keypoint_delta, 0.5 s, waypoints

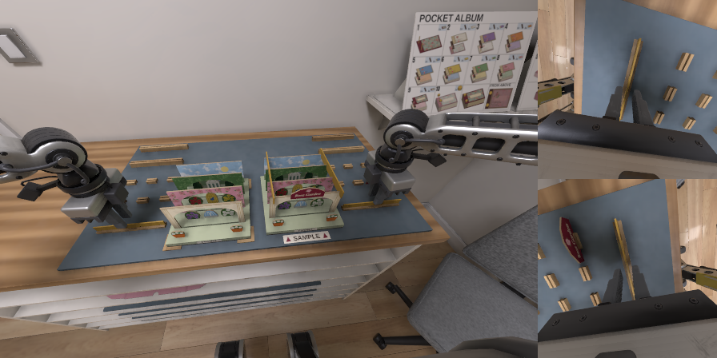R 293 386 308, 16 99 1, 10 0 -99, 18. L -360 386 237, -6 100 -1, -11 0 99, 18. Base. Head -6 46. Camera 1303, 0 72 70, 100 0 0

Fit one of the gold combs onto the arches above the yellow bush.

R501526500500501500500501500 L500503500500500500500500500 B500500500
